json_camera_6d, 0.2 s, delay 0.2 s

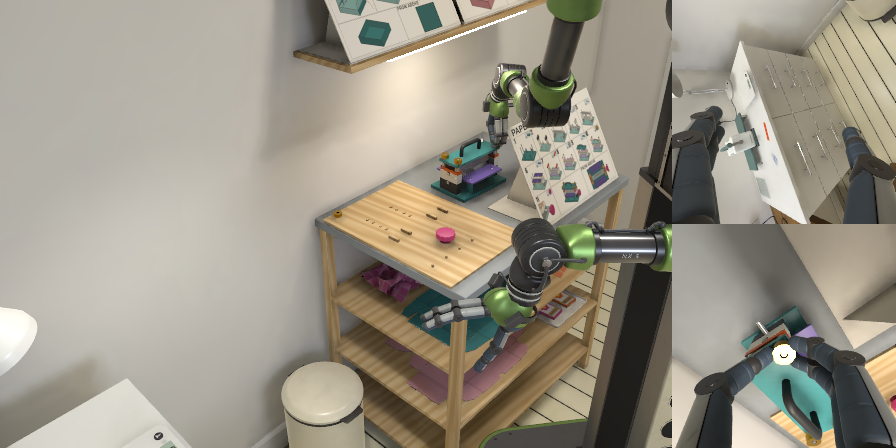R 496 -258 2010, 6 87 49, 18 47 -86, 15, tips 0 -18 144, 12 13 145, -12 14 146. L 214 213 1153, -73 59 35, 69 61 39, 126, tips 0 75 145, 12 -74 147, -12 -74 147. Base. Camera 996, -6 -85 -52
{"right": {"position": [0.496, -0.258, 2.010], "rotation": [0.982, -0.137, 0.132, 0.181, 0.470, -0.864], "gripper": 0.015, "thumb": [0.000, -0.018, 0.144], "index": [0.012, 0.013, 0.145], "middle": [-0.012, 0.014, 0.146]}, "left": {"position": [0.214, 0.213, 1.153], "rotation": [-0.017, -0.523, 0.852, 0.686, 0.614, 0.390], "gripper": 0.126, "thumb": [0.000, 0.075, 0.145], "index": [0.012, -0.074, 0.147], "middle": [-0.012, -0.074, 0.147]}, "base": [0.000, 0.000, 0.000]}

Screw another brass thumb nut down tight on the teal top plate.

{"right": {"position": [0.495, -0.259, 2.008], "rotation": [0.701, -0.408, 0.585, 0.708, 0.299, -0.640], "gripper": 0.020, "thumb": [0.000, -0.021, 0.144], "index": [0.012, 0.015, 0.145], "middle": [-0.012, 0.015, 0.146]}, "left": {"position": [0.214, 0.213, 1.153], "rotation": [-0.017, -0.523, 0.852, 0.686, 0.613, 0.391], "gripper": 0.126, "thumb": [0.000, 0.075, 0.145], "index": [0.012, -0.074, 0.147], "middle": [-0.012, -0.074, 0.147]}, "base": [0.000, 0.000, 0.000]}
